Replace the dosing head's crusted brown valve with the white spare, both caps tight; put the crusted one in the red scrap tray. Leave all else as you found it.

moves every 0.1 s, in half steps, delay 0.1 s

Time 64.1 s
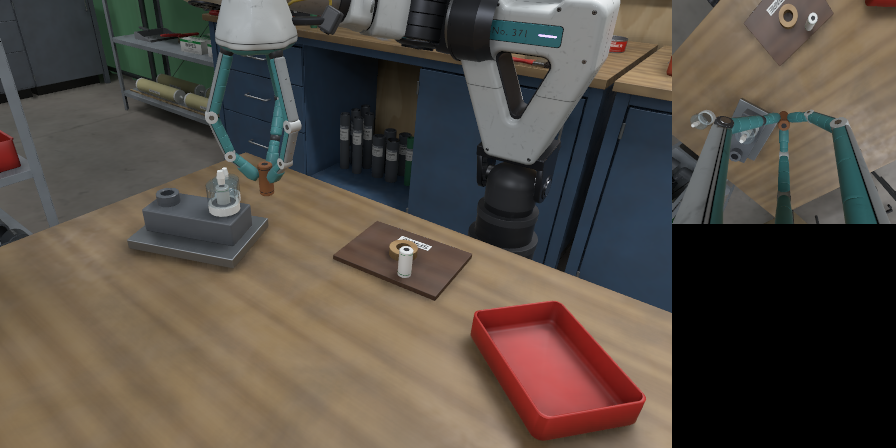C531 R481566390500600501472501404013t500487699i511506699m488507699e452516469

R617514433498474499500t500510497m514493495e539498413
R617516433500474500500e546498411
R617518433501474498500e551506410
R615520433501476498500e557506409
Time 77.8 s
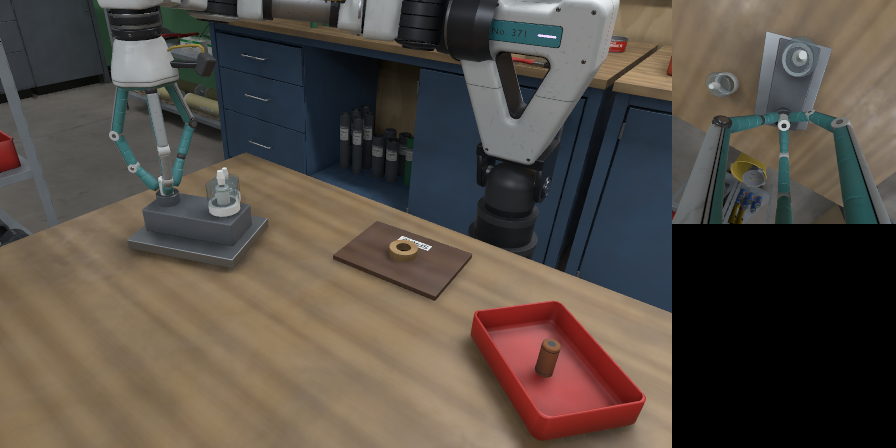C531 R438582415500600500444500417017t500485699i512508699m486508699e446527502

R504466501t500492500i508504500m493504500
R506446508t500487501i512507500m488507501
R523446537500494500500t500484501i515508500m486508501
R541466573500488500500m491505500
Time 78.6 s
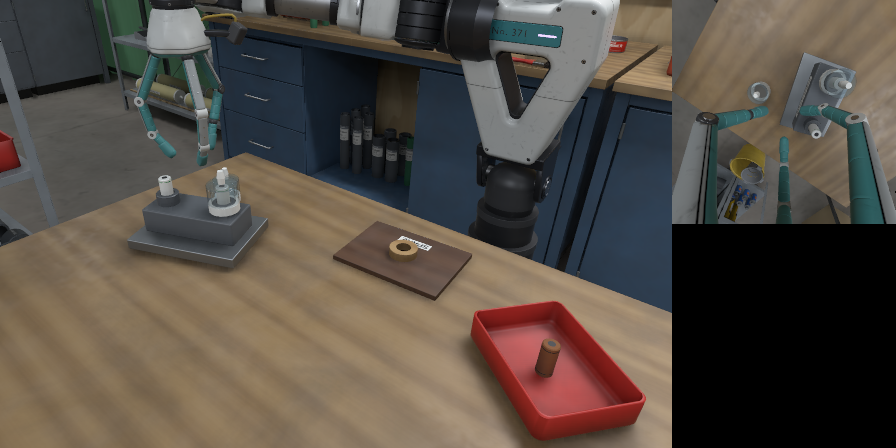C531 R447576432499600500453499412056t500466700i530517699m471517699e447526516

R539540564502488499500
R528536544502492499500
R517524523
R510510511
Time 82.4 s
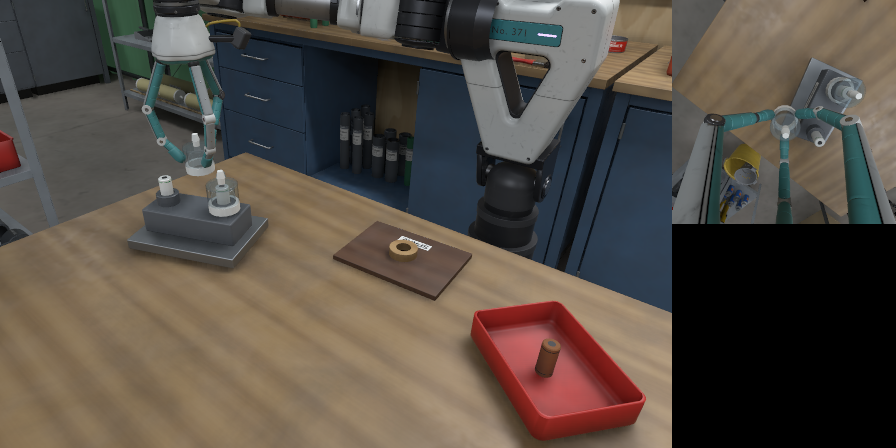C531 R446576430501600500457501410038t500477699i522513699m477514699e447526515

R465464429
R472490447499502502500
R484510467499502502500
R494516484
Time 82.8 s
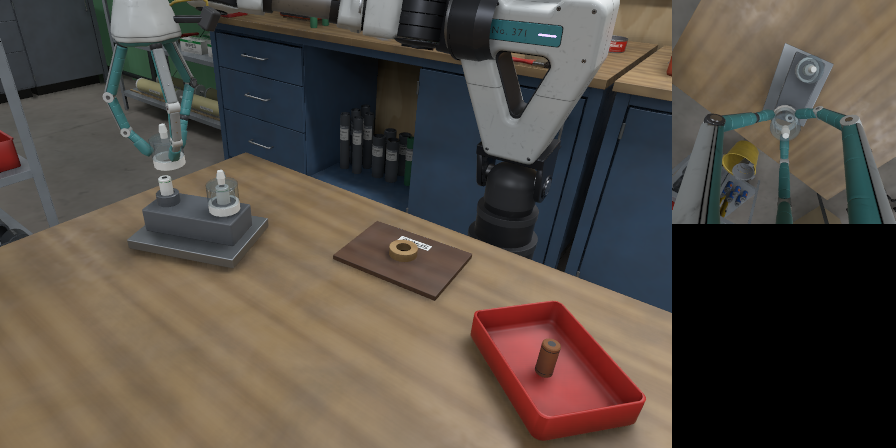C531 R440569417501600500456501410038t500477699i522514699m477514699e446522502

hold
hold
hold
R501514502
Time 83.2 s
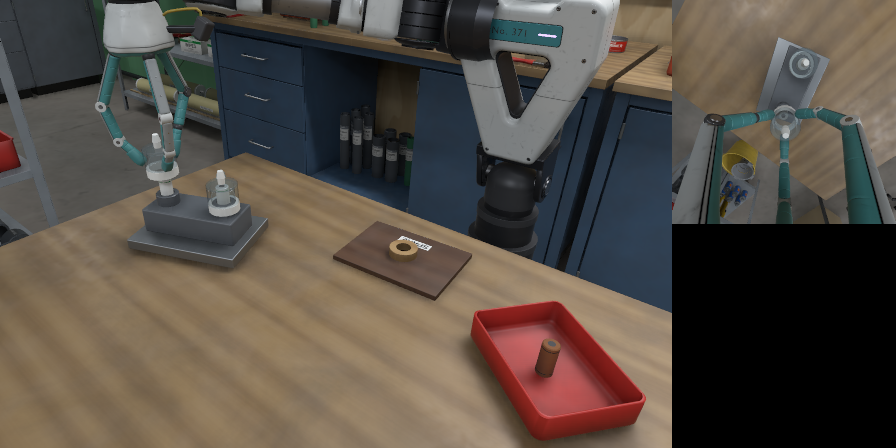C531 R439572415500600500455500411038t500477699i522513699m477514699e446523500

R501530504
R503540505
R503536503i481488493m521489493
R504528501
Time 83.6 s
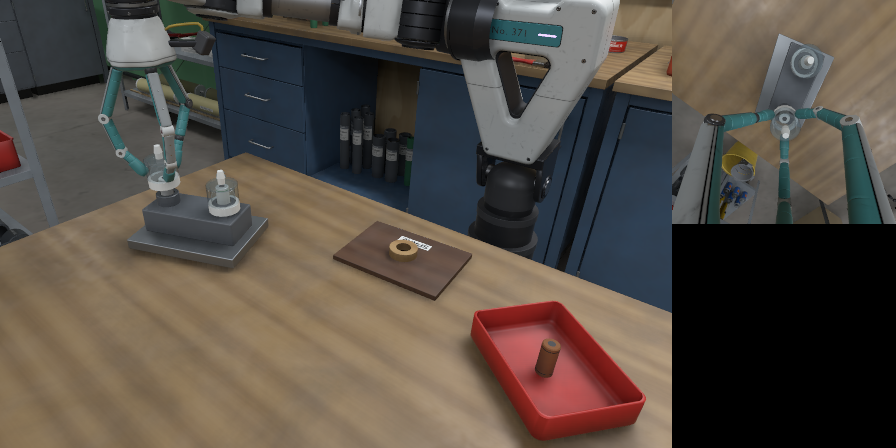C531 R438577415500600500455500411038t500477699i522513699m477514699e446525501

R504520501
hold
hold
hold
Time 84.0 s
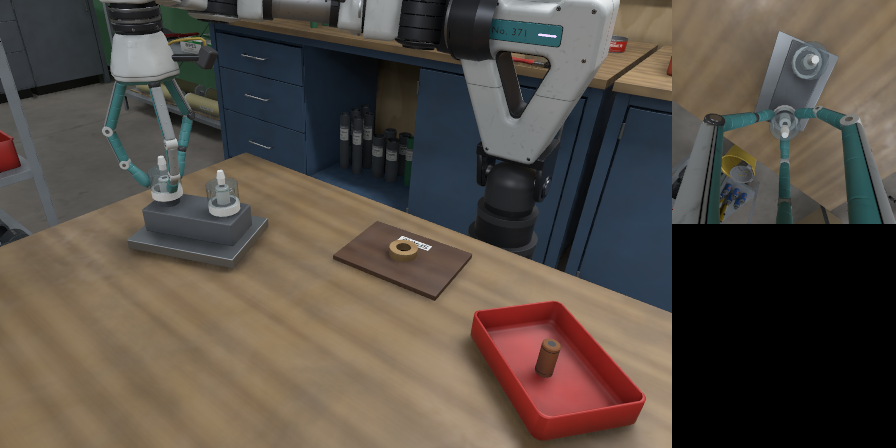C531 R438580416500600500455500411038t500476699i522513699m478514699e446527502

R502500499500520500500e500498500
R502500499500542500500
R503498497500568500500t500515496i479489493m520487493
R503498497500590500500t500518495i476488492m523485492
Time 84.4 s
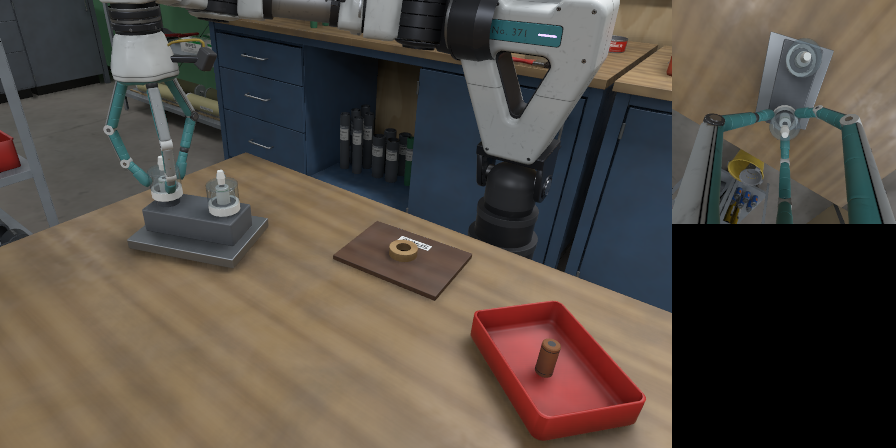C531 R438580416500600500443500418038t500476699i523512699m478514699e446526502

R503498497500612500500t500520494i473487490m525484490
R503500497500630500500t500521494i472486490m527484490e501494498
R501500496500640500500
R501498496500646500500i473485490
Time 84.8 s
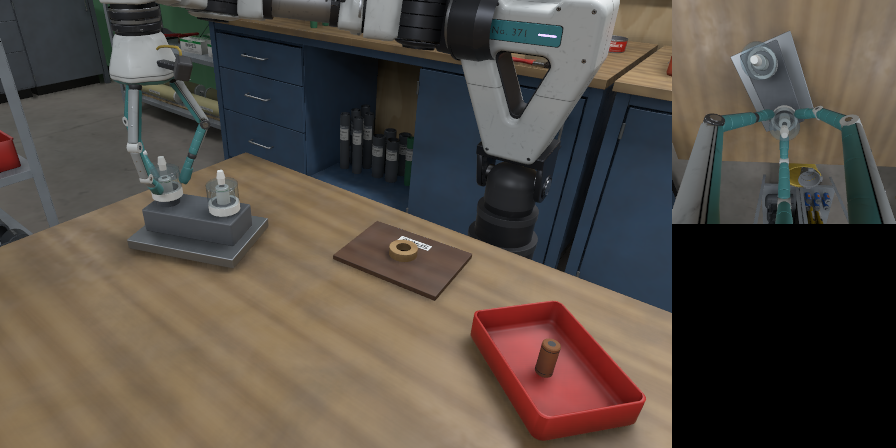C531 R439581415500600500404500472037t500476699i521513699m478513699e446526502

R501500496500646500500
R502500499500646500500
R502498499499646502500
R502498499499646502500e500496500
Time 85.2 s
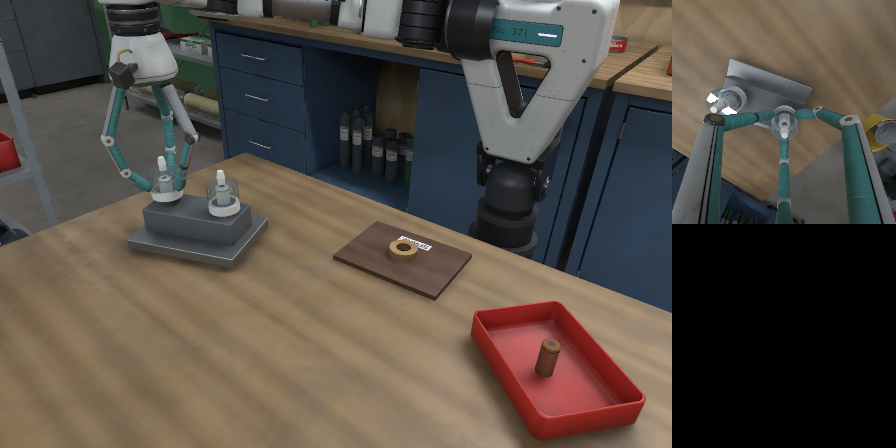C531 R438581415501600500417500555037t500477699i521513699m478514699e446526502

R502498499500646500500
R502498499500646500500
R502500499500646500500
R504500499500646500500m527483489e501496504
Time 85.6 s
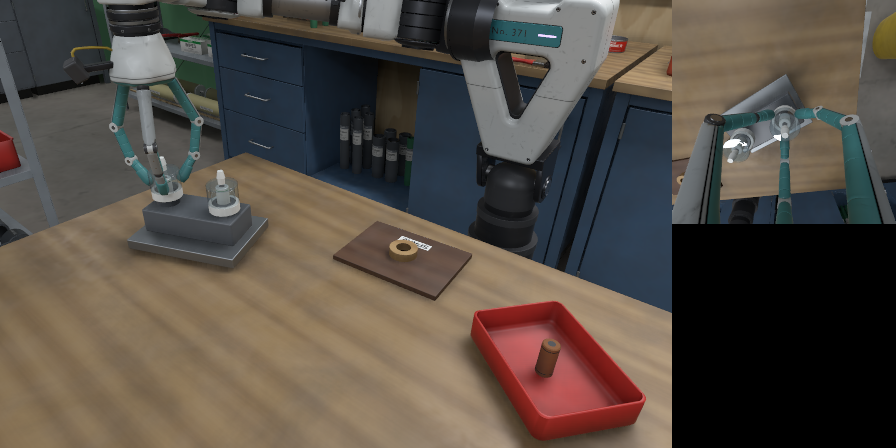C531 R438581415500600500489500599037t500477699i522513699m478514699e446525502

R504498499500646500500
R504498499500646500500
R504500499500646500500
R506500500500646500500
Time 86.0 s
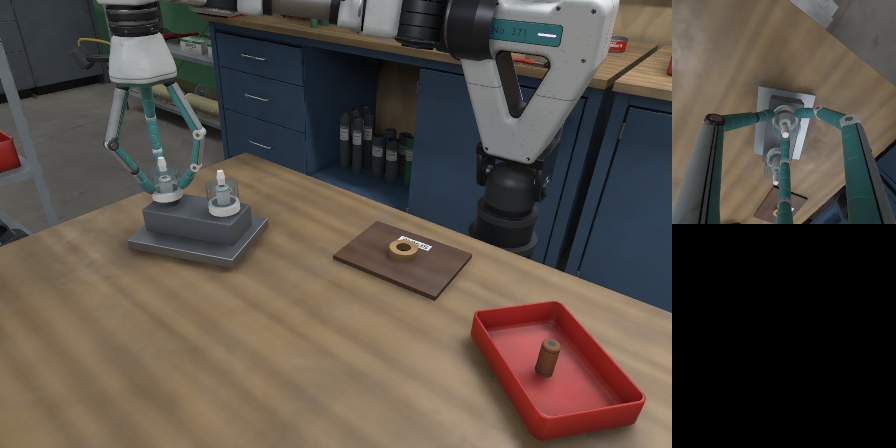C531 R438581415500600500569500572037t500477699i523513699m479515698e446524502

R506498500500646500500i471486489m525482490
R506498500500646500500e500496500
R505498497500646500500
R505498497500646500500
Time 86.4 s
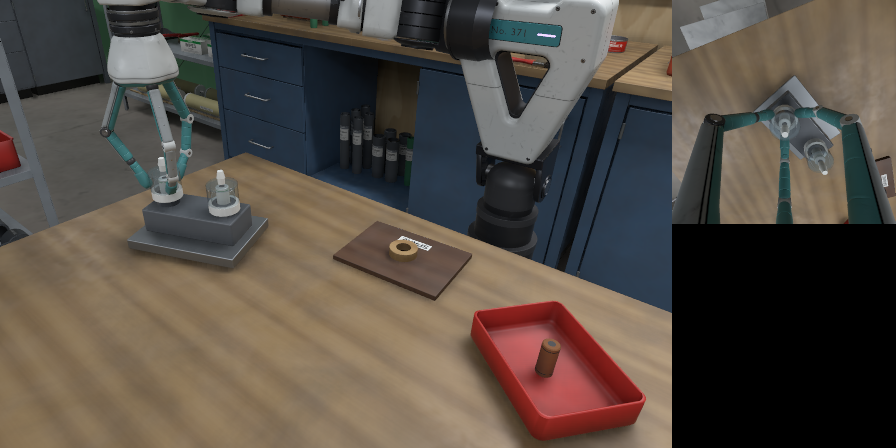C531 R438581415500600500600500493037t500476699i523512699m479514698e446524502

R505498497500646500500
R505498497500646500500e500500500
R505498495500644500500
R505498495500636500500i471488489
